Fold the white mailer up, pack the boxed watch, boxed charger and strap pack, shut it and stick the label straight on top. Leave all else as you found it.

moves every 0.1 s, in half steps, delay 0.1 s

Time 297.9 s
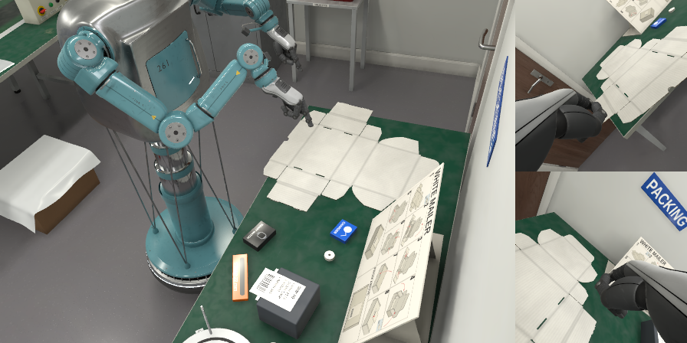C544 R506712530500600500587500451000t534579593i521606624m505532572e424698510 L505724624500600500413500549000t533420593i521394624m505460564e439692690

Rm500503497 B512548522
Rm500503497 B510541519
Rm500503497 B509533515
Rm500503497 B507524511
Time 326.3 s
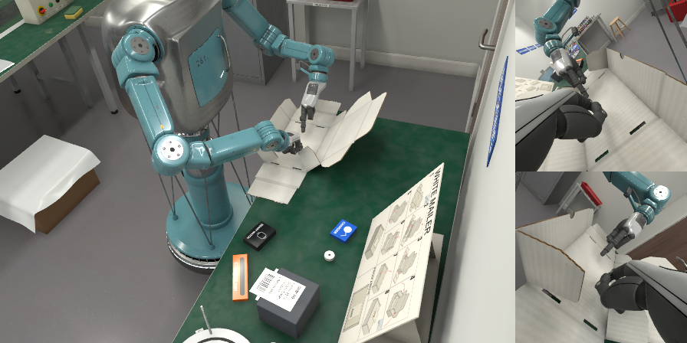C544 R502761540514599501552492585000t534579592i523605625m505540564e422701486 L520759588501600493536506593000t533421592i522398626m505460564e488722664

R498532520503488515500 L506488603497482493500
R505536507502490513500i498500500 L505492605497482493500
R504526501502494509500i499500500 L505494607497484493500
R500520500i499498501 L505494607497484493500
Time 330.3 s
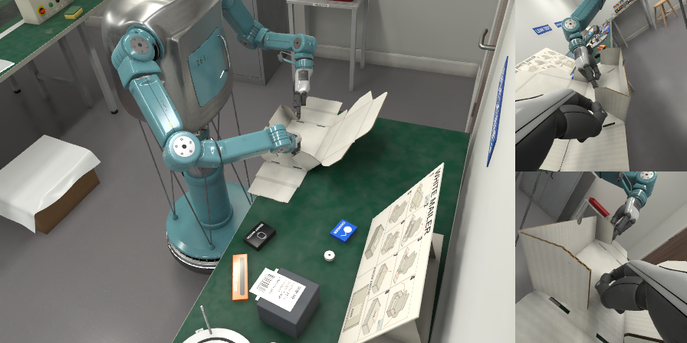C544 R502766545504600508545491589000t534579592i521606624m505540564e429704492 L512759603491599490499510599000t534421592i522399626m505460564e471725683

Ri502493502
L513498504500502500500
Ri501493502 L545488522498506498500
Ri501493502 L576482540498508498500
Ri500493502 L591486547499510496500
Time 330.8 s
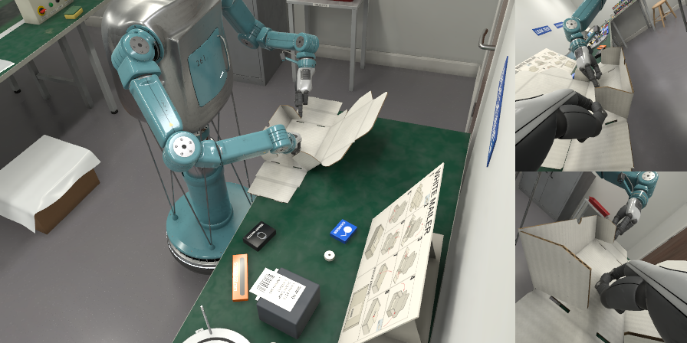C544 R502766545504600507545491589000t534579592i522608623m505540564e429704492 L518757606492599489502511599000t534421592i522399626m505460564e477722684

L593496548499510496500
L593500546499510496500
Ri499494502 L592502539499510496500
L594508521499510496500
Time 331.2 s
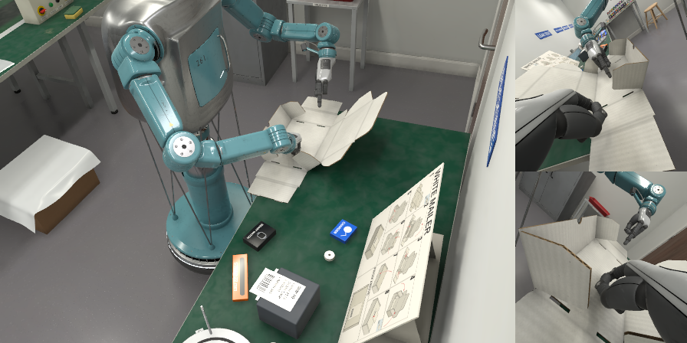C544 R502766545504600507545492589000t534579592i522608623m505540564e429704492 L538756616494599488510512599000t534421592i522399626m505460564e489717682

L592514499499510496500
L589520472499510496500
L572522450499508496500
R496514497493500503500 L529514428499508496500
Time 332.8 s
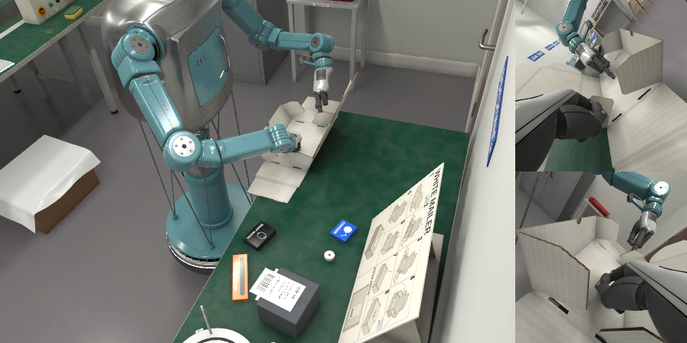C544 R502766545504600507545492589000t534579592i522606624m505540564e429703492 L533757593519596482522514597000t534421592i522400626m505460564e483724672

R495512495i499493502 L509518461500500498500
R497498495i499492502 L503496515500500500500
R495478495494502501500 L488476555501496504500
R489454492493506493500i500498501 L475462550502488511500
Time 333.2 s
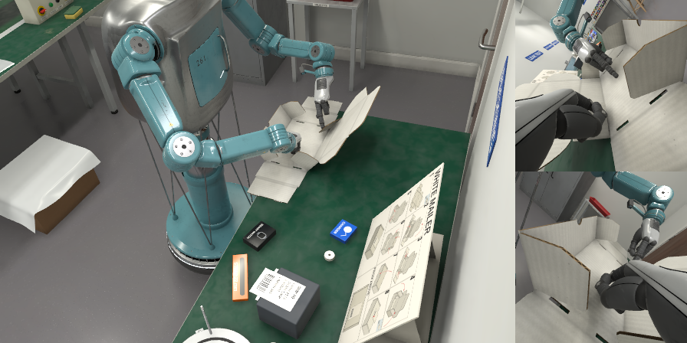C544 R502765545504600506545493589000t534579592i520601626m505540564e428702490 L534757590520596482522514597000t534421592i523399626m505460564e483724673

R484438487495512485500i501507498 L469458525504480513500
R480438478495514481500 L467458512505474515500
R474444473495514481500i501505498 L467460512505474517500e483508505
R471446470498514479500 L466462518505474517500
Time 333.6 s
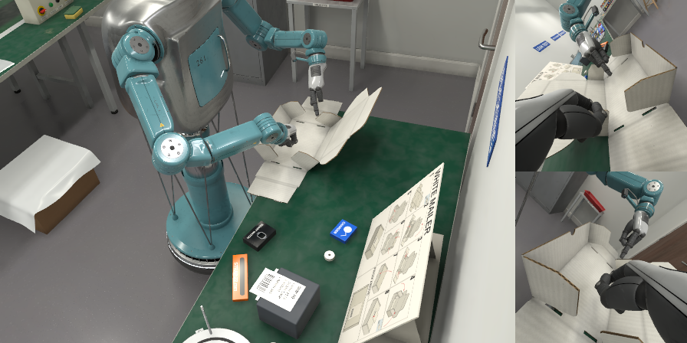C544 R499753541515599502551491585000t534579592i521604625m505540564e418697483 L527749596513598487506512599000t534421592i523399626m505460564e479724677

R473452471497514481500 L465464524505474515500
R483472481 L464466528505474515500
Ri500504499 L469472527506478513500
R502500500500500500500 L483484517504488509500
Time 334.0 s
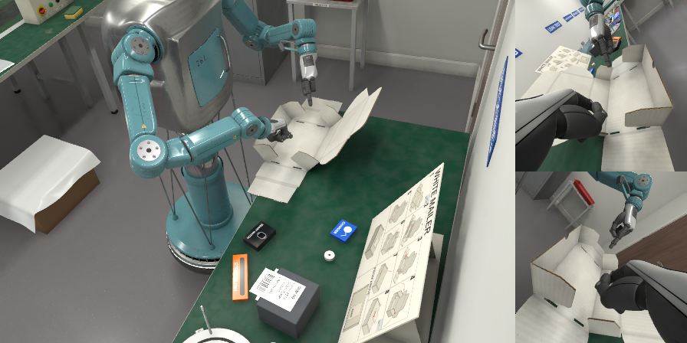C544 R494745536525597499556487581000t534579592i521602626m505540564e410694479 L519741602504600492486509599000t534421592i523399626m505460564e476725680

hold
hold
R500502500
hold
hold
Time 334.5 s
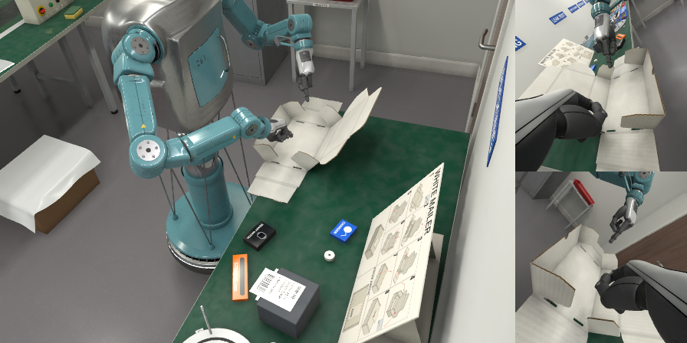C544 R495745536525597499556487581000t534579592i521605625m505540564e410694479 L518740603501600493483507598000t534421592i523399626m505460564e476724680

hold
R500500502
hold
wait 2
R494502511503514507500t496476521i500481502m500499525 L488506512490496490500t495524521i499501499m500501523
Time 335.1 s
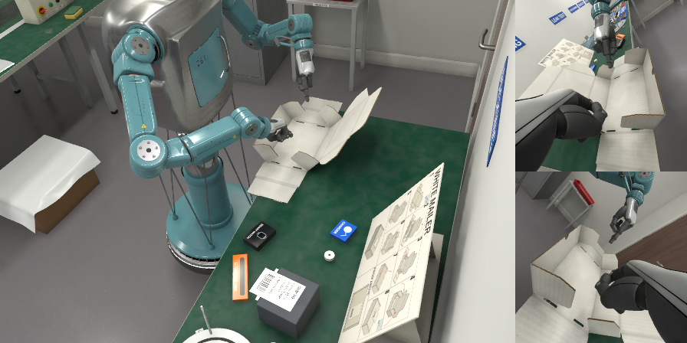C544 R495745536525597499556487581000t534579592i521605625m505540564e410694479 L518740603501600493483507598000t534421592i523399626m505460564e476724680

R486504522506530513500t483433532i500481501m499533558 L477510524480494478500t481559532i499506500m499475558
R482504529505536515500t488430528i500491500m499545555 L470512531477492471500i499508499m499464556
R484502530505536515500t487443512i500508498m499557532 L470512529477492471500m499465534
R488502530505536515500t492465501i500512500m500532508 L471514527478492474500t495516502i500503498
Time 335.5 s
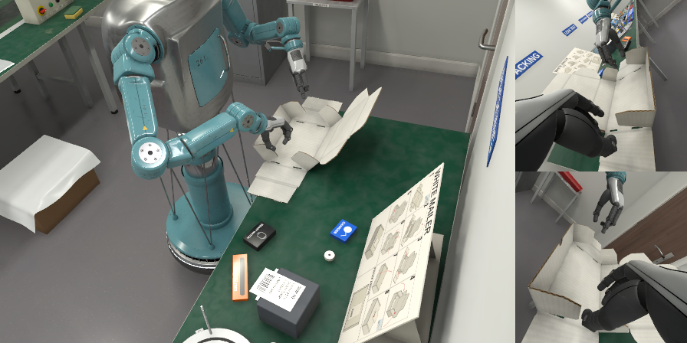C544 R491746542515599498575490566060t521511625i521591626m504581624e410699482 L513742608519596479481525595041t516476624i521409626m504431623e456725691

R488504530505536517500t495480498i500512499m500524501 L473516528478492474500i500506499e388480534
R488502532505536517500t498488498 L473520526476492473500t500504500i500511500
R488502532507536518500i500504499 L476524520477492471500t500499500i500511500
R490502531507536516500 L479526514477492471500t500499500i500512500
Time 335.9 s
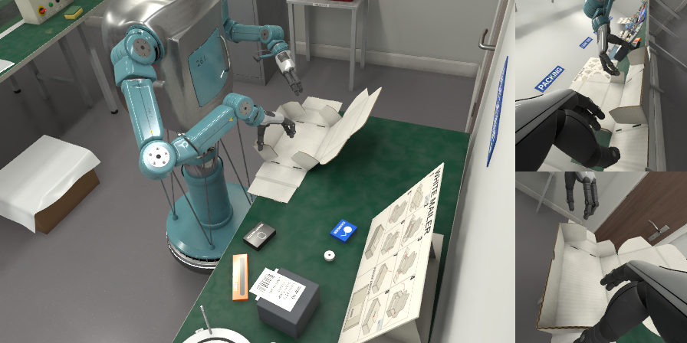C544 R488746548502600500590498544096t516490624i521603625m504604625e414706487 L508746613539585465482544588044t515482625i521418626m504427625e435719699

R492502531505536515500 L482522507476494473500t500495499i500502500m500502500
R495502528503532515500 L487520502478494476500t500499500i500501500m500499500e561436580
R498502524504528513500 L492524499483492481500t500499500i500502500m500499500e627430582
R498502522504526511500 L496530509487490481500t500501500i500504500e648434560
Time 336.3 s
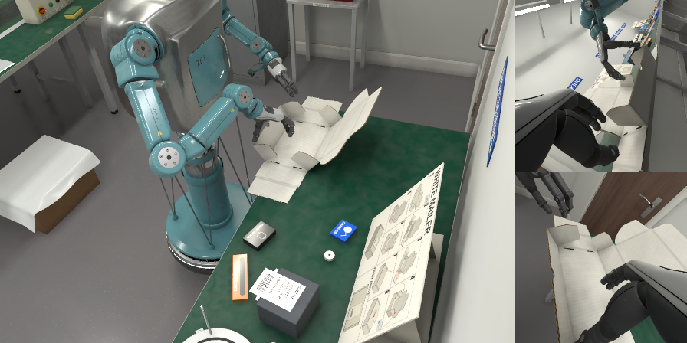C544 R487747554492600504597507521096t515490624i521604625m504604625e418712494 L506750613554571455487559579040t515479624i521423626m504426625e445706713

R497500526506528513500 L496532513484490477500t500501500e600470520
R497500530505532515500 L490532508478492474500
R498500532505536517500e533520541 L486536501476492473500
R499500530505536517500 L486536497476492473500
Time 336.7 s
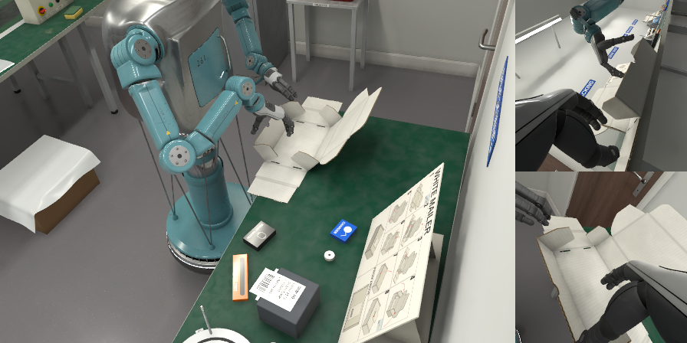C544 R486747561483598511599517499096t516490624i521604625m504604625e423716502 L505757615568554451494571570039t515480624i521426626m504426625e457706713

R501500527505536515500 L488538498477492471500
R504504525505534515500 L488534498478494474500
R503518527504528513500 L492520497
R506536525502522511500 L498508498
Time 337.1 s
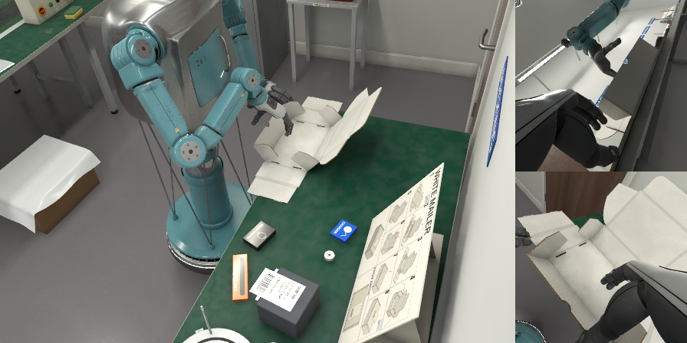C544 R486747566477595519594527478096t516490624i521604625m504604625e427719509 L503762614577535447504581559039t515480624i521426626m504426625e455714706

R512552512501512506500 L502502500500500500500
R520560500
R520554493
R514538492500496498500
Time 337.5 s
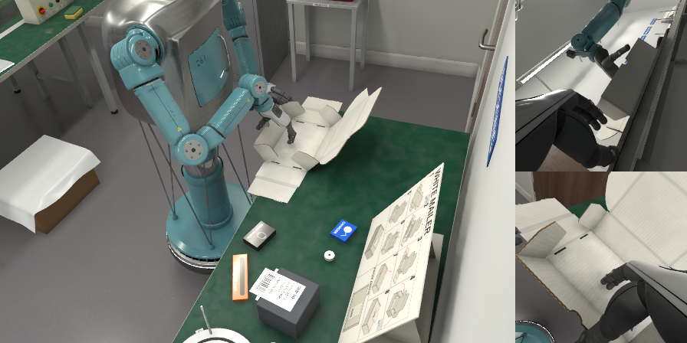C544 R490759568475594522591531471096t516489624i521604625m504603625e427722515 L503763614578534447504581559039t515480624i521426626m504426625e455715704

R506520489502484502500
R501516484502470509500t499503501
R499514482502464511500t497505501m501507501 L502500498
R498514479502462511500t495507502m501510501
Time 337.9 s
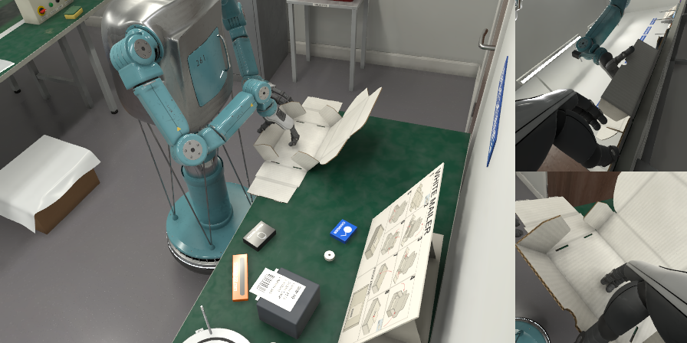C544 R491759566470594517594532487096t519485622i521604625m504597625e429720511 L503763614578534447504581559039t515480624i521426626m504426625e455715704

R500512480502460511500t494508502m501512501
R500512480500460510500t493508502m500514500e516476477
R502514478500460510500t492509502m500516500
R504514478500460510500m500518499
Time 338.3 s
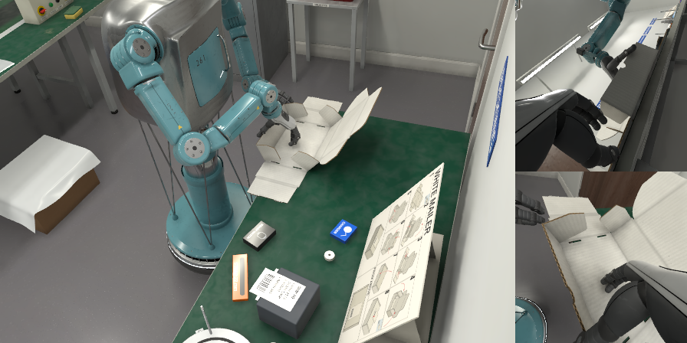C544 R490759563462592508592537513096t519486623i521604625m505596626e432715507 L502762614578534447504581559039t515480624i521426626m504426625e455715704

R506514479498460510500t491509502m500520498
R506514481498464510500t495506501m498522498
R503514484498478510500m497524497
Rt498502500m497525497
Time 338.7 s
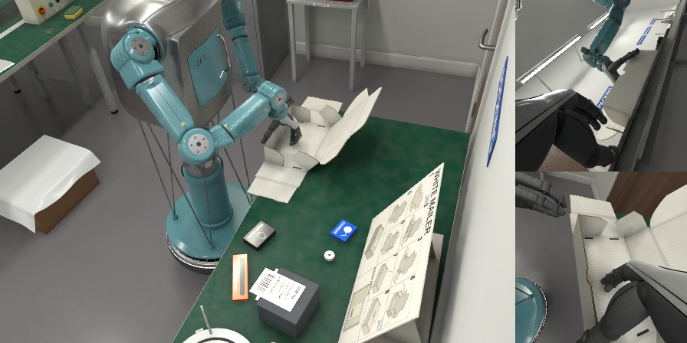C544 R492758560459591498586540533092t514494624i521604625m506597626e436712506 L502762614578534447504581559039t515480624i521426626m504426625e455715704

Rt497500500m496525496
R499516492499500506500t497499499m496525495
R499518492t497499499m495525495
Rm495524495
